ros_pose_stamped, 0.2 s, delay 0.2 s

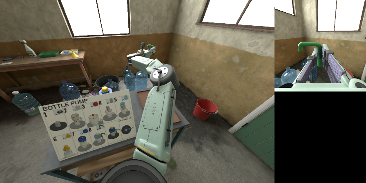R 1040 -219 355, 67 -74 7, -74 -67 0, 11. Base. Camera 241 -9 584, 76 -7 -65, -10 -100 0
pose: {position: {x: 1.0400, y: -0.2187, z: 0.3550}, orientation: {x: 0.623, y: -0.276, z: 0.668, w: 0.299}}
gripper: {position: 0.0110}
base: {forward: 0.0000, left: 0.0000, turn_left: 0.000}

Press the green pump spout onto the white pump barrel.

pose: {position: {x: 1.0398, y: -0.2179, z: 0.3556}, orientation: {x: 0.622, y: -0.276, z: 0.668, w: 0.299}}
gripper: {position: 0.0000}
base: {forward: -0.0151, left: 0.0735, turn_left: -0.043}
